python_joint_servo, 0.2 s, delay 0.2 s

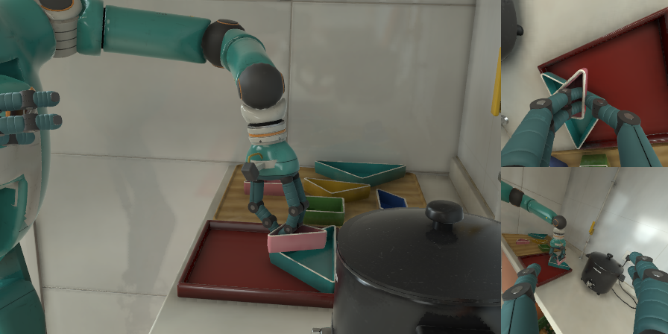R joints 23 45 10 125 98 -54 39, 443 -161 338, 48 88 -7, 81 -41 42, 126, tips 0 -75 146, 12 74 147, -12 74 147. L joints 74 59 -65 95 -105 79 -127, 535 232 92, 19 -1 -98, -98 -3 -19, 0, tips 0 8 144, 12 -8 146, -12 -8 146. Torso joints 479. Base. Camera 1003 -600 521, -51 80 -32, 84 54 1
right.servo_j([0.408, 0.784, 0.182, 2.190, 1.712, -0.946, 0.675])
right.gripper.move(0.126)
right.move_thumb(0.000, -0.075, 0.146)
right.move_index(0.012, 0.074, 0.147)
right.move_middle(-0.012, 0.074, 0.147)
left.servo_j([1.288, 1.033, -1.126, 1.650, -1.835, 1.377, -2.217])
left.gripper.move(0.000)
left.move_thumb(0.000, 0.008, 0.144)
left.move_index(0.012, -0.008, 0.146)
left.move_middle(-0.012, -0.008, 0.146)
torso.move(0.479)
base.move(0.000, 0.000, 0.000)

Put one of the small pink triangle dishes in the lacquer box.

left.servo_j([1.301, 0.977, -1.135, 1.558, -1.796, 1.325, -2.547])
left.move_thumb(0.000, -0.018, 0.128)
left.move_index(0.012, 0.015, 0.133)
left.move_middle(-0.012, 0.015, 0.134)
